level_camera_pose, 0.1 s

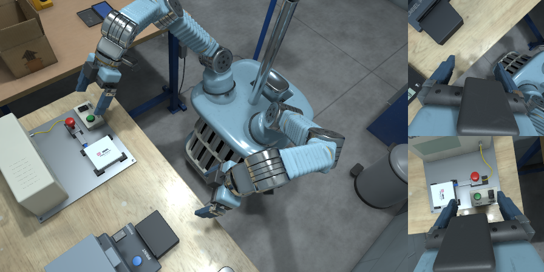R -268 664 512, -45 81 -38, -64 0 76, 94. L 66 681 246, -43 90 10, 22 0 97, 94. Camera 775, 7 85 52, 100 -9 0
R433666378455581462436500576094 L516670312457590510522500597094

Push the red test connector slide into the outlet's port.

done
